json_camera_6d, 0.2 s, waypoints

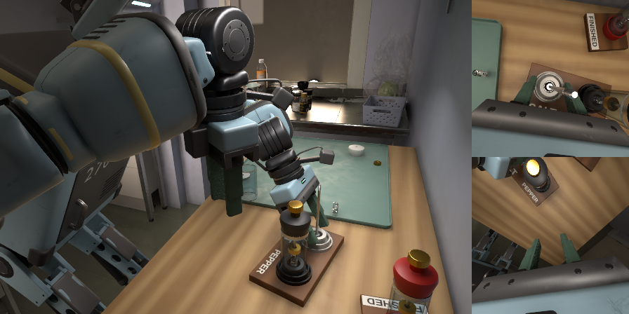R -14 58 442, 5 91 41, 48 33 -81, 39. L 165 147 639, 47 88 10, -54 37 -76, 53. Base. Camera 1272, -5 -91 -41
{"right": {"position": [-0.014, 0.058, 0.442], "rotation": [0.877, -0.236, 0.419, 0.478, 0.334, -0.813], "gripper": 0.039}, "left": {"position": [0.165, 0.147, 0.639], "rotation": [0.701, -0.304, -0.645, -0.536, 0.371, -0.758], "gripper": 0.053}, "base": [0.000, 0.000, 0.000]}

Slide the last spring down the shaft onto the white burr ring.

{"right": {"position": [-0.014, 0.058, 0.442], "rotation": [0.877, -0.236, 0.419, 0.478, 0.334, -0.813], "gripper": 0.039}, "left": {"position": [0.159, 0.133, 0.636], "rotation": [0.701, -0.304, -0.645, -0.536, 0.371, -0.758], "gripper": 0.053}, "base": [0.000, 0.000, 0.000]}
